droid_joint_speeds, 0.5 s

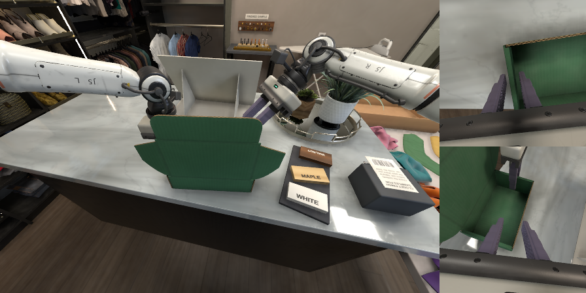R joints 95 36 -88 77 -52 76 -60, 520 -65 138, -12 64 -76, 99 15 -3, 41. L joints 115 29 -121 96 -70 71 55, 477 142 40, 0 0 -100, -5 -100 0, 29. Torso joints 380. Base. Head 0 45. Camera 152 0 432, 71 0 -70, 0 -100 0

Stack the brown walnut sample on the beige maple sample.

[0.36, 0.42, -0.36, 0.56, -0.48, -0.29, 1.22, 0.22, 0.07, 0.50, 0.29, -0.02, 0.19, 0.13, -1.05, 0.66, 0.003, 0.000, 0.000, 0.000, 0.00, 0.00]
